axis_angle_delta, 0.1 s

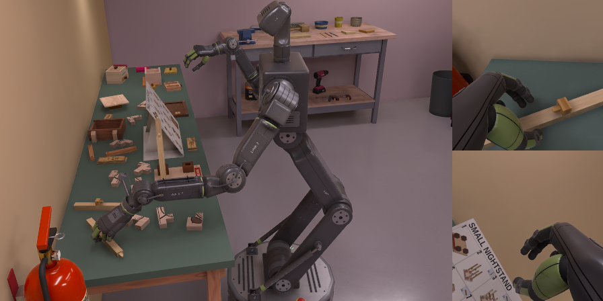R 409 -391 391, 68 0 -73, 61 54 57, 35, tips 15 22 124, 24 72 125, 7 72 125, -10 40 66, -21 39 60. L 646 432 44, 30 -34 -89, -76 -65 0, 42, tips 15 -18 124, 23 -75 126, 6 -75 125, -10 -40 66, -22 -39 60. Base. Camera 188 1638 952, 3 -90 -44, -100 -2 -3

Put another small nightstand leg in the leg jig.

right position: 0.0 0.0 0.0; thumb: 0.0 0.0 0.0; middle: 0.0 0.0 0.0; little: 0.0 0.0 0.0
left position: 0.0 0.0 -1.7; rotation: 0.04 1.00 0.00 0.6; gripper: 3.7; thumb: 0.0 -0.5 0.0; index: 0.0 0.3 0.0; middle: 0.0 0.2 0.0; ring: 0.0 0.0 0.0; little: 0.0 0.0 -0.1
base: 0.0 0.0 0.0
